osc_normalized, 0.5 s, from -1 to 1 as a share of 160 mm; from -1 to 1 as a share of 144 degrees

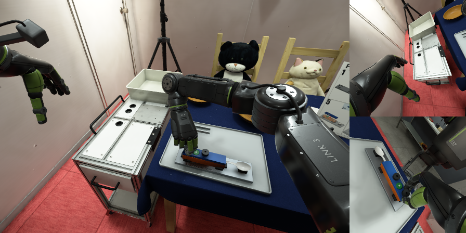R 471 -99 75, 0 -1 -100, -99 -17 0, 19, tips 15 31 124, 24 64 125, 7 65 125, -9 40 60, -21 40 54. L 461 243 295, 0 0 -100, -100 0 0, 96, tips 15 12 123, 21 -106 124, 4 -106 125, -13 -107 122, -28 -104 102. Base. Camera 107 -8 517, 77 -9 -63, -12 -99 0

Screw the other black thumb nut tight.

[-0.001, -0.005, 0.002, 0.000, -0.002, -0.431, 0.92, 0.000, 0.000, 0.000, 0.000, 0.000, 0.000, 0.000, 0.000, 0.000, 0.000, 0.003, -0.010, -0.004, 0.008, -0.017, 0.000, -0.003, 0.001, 0.000, 0.000, 0.000, -1.00, 0.000, 0.000, 0.000, 0.000, 0.000, 0.000, 0.000, 0.000, 0.000, 0.000, 0.000, 0.000, 0.000, 0.000, 0.000, 0.000, 0.000, 0.000]
